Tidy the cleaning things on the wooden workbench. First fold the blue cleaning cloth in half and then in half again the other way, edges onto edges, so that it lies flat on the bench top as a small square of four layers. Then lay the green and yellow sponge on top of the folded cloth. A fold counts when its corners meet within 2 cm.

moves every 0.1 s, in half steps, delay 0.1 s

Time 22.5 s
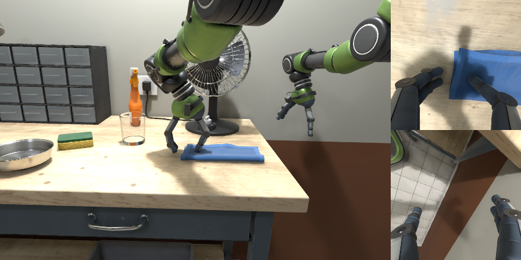C517 R601564490495598522449479584126t500425646i512574647m488574647e612489409 L496564419496600500600504497047t500533645i512468647m488468647e515476346

hold
L499504496t500501501
hold
hold
Li500501500m500501500
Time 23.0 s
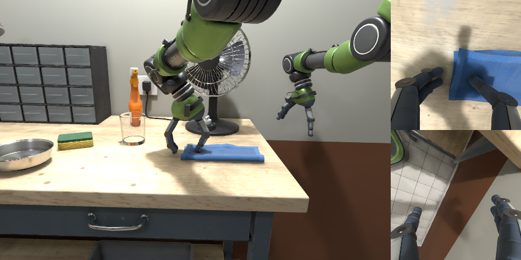C517 R601564490495598522449479584126t500425646i512574647m488574647e612489409 L496564419497600500600503496047t500533645i512468647m488468647e515476347

Lt500496500i500505500m500505500
Lt500495500
Li500505500m500505500
Lt500495500i500505500m500505500
L499504496t500495500i500505500m500505500
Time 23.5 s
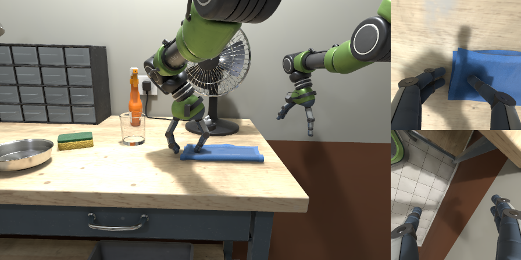C517 R601564490495597522449479584126t500425646i512574647m488574647e612489409 L496564419497600500600503496040t500530645i512473647m488473647e515476347

Li500505500m500505500
Lt500495500i500505500m500505500
Li500505500m500505500
Lt500496500i500505500m500505500
Lt500496500i500505500m500505500
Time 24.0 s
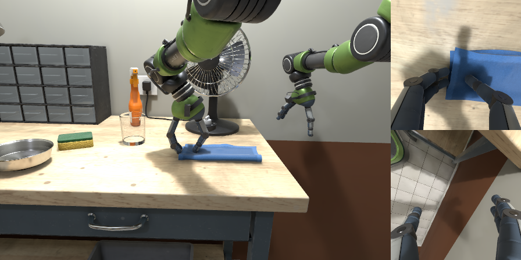C517 R601564490495597522449479583126t500425646i512574647m488574647e612489409 L496564419497600501600503497028t500525645i512480647m488480647e515476347

Lt500496500i500505500m500505500
Lt500496500i500505500m500505500
Lt500496500i500505500m500505500
Lt500496501i500505500m500506500
Li500505500m500506500
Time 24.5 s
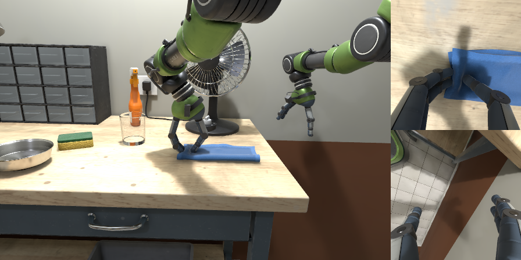C517 R601564490495597522449479583126t500425646i512574647m488574647e612489409 L496564419497600501600503497017t500521645i512487647m488487647e515476347

Lt500496501i500505500m500506500
Lt500495500i500505500m500506500
Lt500497500i500505500m500506500
Lt500500499i500506500m500507500
Li500506500m500506499
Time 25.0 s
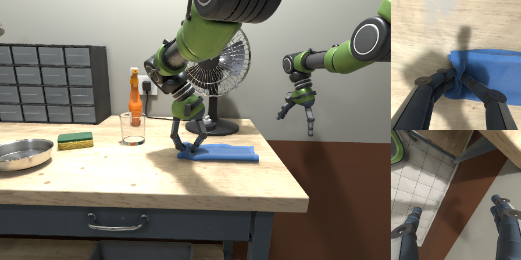C517 R601564490495597522449479583126t500425646i512574647m488574647e612489409 L496564419497600501600503497007t500518646i512493647m488494648e515476347

Lt500498499i500502499m500503498
Lt500485495i500510495m500512494
Lt500473488i500518489m500520488
Lt500467482i500524485m500525484
Lm500524485
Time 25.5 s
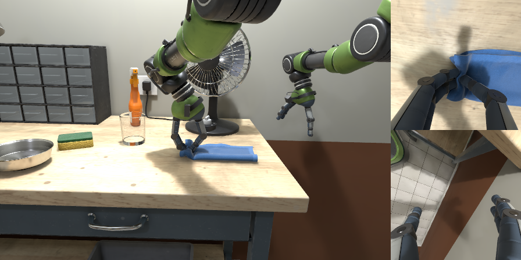C517 R601564490495597522449479583126t500425646i512574647m488574647e612489409 L496565419497600501600503497000t500515644i512498645m488499646e515476347

Li500521487
L499500494
L499494494
L505482495498500498500
L515466495499500494500
L527448495
L540436495501500494500
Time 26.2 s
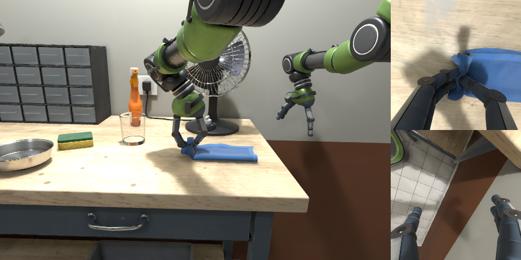C517 R601564490495598522449479584126t500425646i512574647m488574647e612489409 L497562419498600500600502497000t500515644i512499645m488499646e515477345

L552432494
L560432495
L568442495
L573456493
L576474494
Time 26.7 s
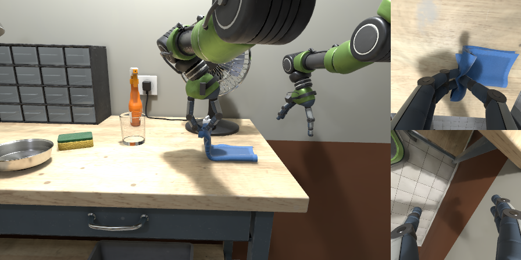C517 R601564490495598522449479584126t500425646i512574647m488574647e613489409 L508549418500600501600500497000t500515644i512499645m488499646e522483339

L576490494
L576510494
L572526495
L564542494
L556552494
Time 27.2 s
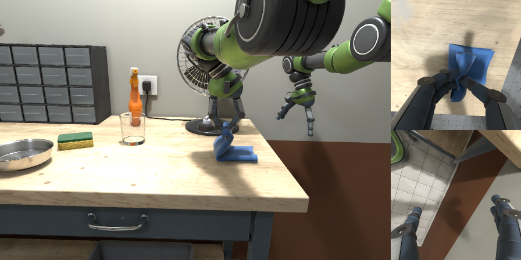C517 R601564490495598522449479584126t500425646i512574647m488574647e612489409 L523550418500600500600500497000t500515644i512499645m488499646e529487335

L546554494
L533552496500500500500
L523540496
hold
hold
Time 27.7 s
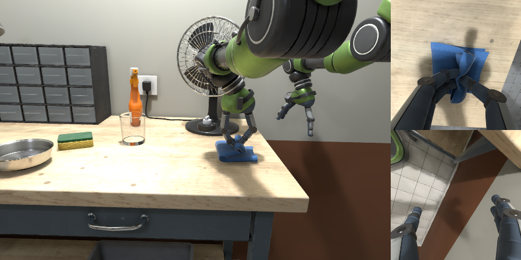C517 R601564490495598522449479584126t500425646i512574647m488574647e612489409 L531559418500600500600500497000t500515644i512499645m488499646e532488335

hold
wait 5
L505494497
L509490496
L513496496
L511502496
